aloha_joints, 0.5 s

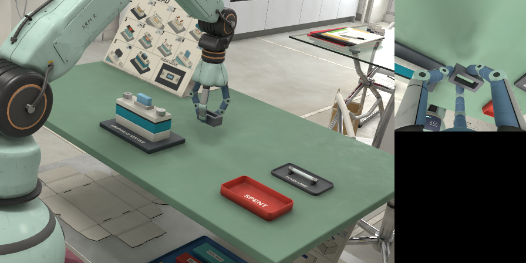R joints -6 37 77 -1 56 97, 569 65 66, 0 0 -100, -1 -100 0, 31, tips 0 -22 145, 21 11 145, -21 11 145. Torso joints 230. Base. Camera -503 -867 629, 68 61 -40, 70 -71 10
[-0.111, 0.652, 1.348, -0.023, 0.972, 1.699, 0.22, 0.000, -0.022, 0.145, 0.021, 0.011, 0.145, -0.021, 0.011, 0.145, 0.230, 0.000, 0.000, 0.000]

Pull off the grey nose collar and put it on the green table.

[-0.068, 0.787, 1.298, -0.020, 0.879, 1.656, 0.09, 0.000, -0.008, 0.139, 0.000, 0.001, 0.135, 0.000, 0.001, 0.135, 0.230, 0.000, 0.000, 0.000]
